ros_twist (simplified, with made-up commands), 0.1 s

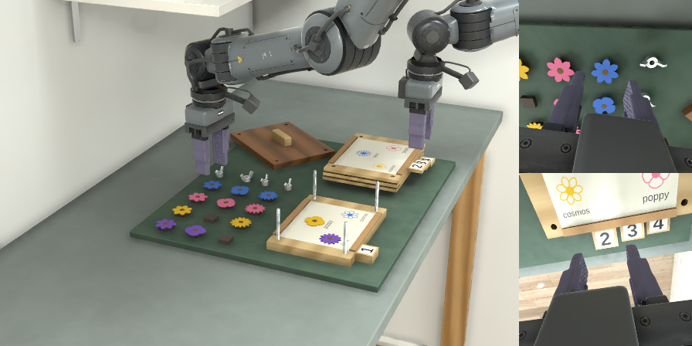R 167 -181 111, 0 0 -100, 1 -100 0, 46. L 526 5 68, 0 0 -100, -15 -99 0, 47. Base. Camera -207 1351 737, 39 -83 -41, -91 -42 -1

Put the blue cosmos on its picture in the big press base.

right_twist: {linear: {x: 0.000, y: 0.000, z: 0.000}, angular: {x: 0.00, y: 0.00, z: 0.00}}
right_gripper: {position: 0.046}
left_twist: {linear: {x: 0.001, y: -0.004, z: -0.047}, angular: {x: 0.00, y: 0.00, z: 0.00}}
left_gripper: {position: 0.047}
cmd_vel: {linear: {x: 0.000, y: 0.000}, angular: {z: 0.00}}
